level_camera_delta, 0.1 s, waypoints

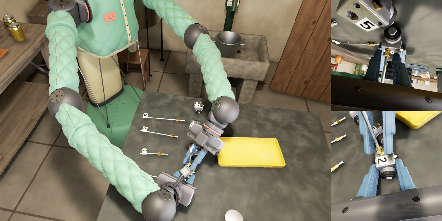R 68 760 425, 41 54 73, 87 0 -49, 32. L 80 733 453, -53 67 -53, 71 0 -71, 20. Camera 786, 0 73 69, 100 0 0

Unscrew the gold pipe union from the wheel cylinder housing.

R500501501500500500468 L500500500500504500480
